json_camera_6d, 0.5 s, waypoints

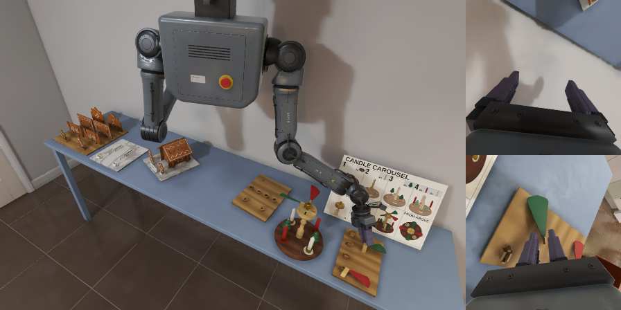R 566 362 1088, 24 96 13, 17 9 -98, 22. L -206 -324 1465, 8 34 94, -98 -15 14, 94. Base. Camera 1755, 4 -80 -59
{"right": {"position": [0.566, 0.362, 1.088], "rotation": [0.956, -0.256, 0.145, 0.173, 0.088, -0.981], "gripper": 0.022}, "left": {"position": [-0.206, -0.324, 1.465], "rotation": [-0.186, 0.929, -0.321, -0.979, -0.150, 0.136], "gripper": 0.094}, "base": [0.000, 0.000, 0.000]}

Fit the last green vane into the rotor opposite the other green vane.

{"right": {"position": [0.567, 0.363, 1.087], "rotation": [0.955, -0.257, 0.145, 0.173, 0.088, -0.981], "gripper": 0.000}, "left": {"position": [-0.207, -0.324, 1.465], "rotation": [-0.187, 0.929, -0.320, -0.979, -0.150, 0.135], "gripper": 0.094}, "base": [0.000, 0.000, 0.000]}
